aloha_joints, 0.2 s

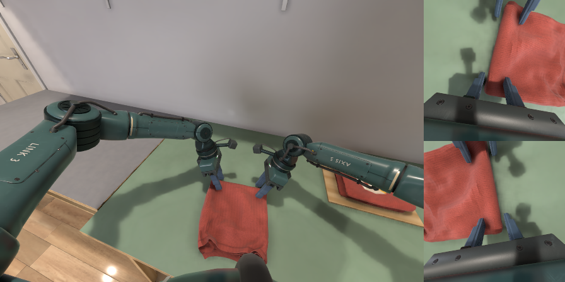R joints 73 28 -92 77 -83 67 -44, 497 -74 28, -12 35 -93, 99 -1 -13, 42. L joints 86 25 -111 75 114 -57 -47, 501 67 30, -12 -34 -93, -99 0 13, 42. Torso joints 396. Base. Head 11 39. Camera 113 17 535, 76 15 -63, 20 -98 0
[1.495, 0.428, -1.941, 1.317, 1.983, -0.998, -0.829, 0.38, 1.281, 0.496, -1.597, 1.347, -1.441, 1.175, -0.770, 0.38, 0.396, 0.000, 0.000, 0.000, 0.199, 0.682]

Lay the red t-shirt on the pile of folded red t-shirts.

[1.485, 0.425, -1.941, 1.310, 1.980, -0.993, -0.833, 0.38, 1.272, 0.492, -1.600, 1.338, -1.445, 1.168, -0.776, 0.38, 0.396, 0.000, 0.000, 0.000, 0.199, 0.682]
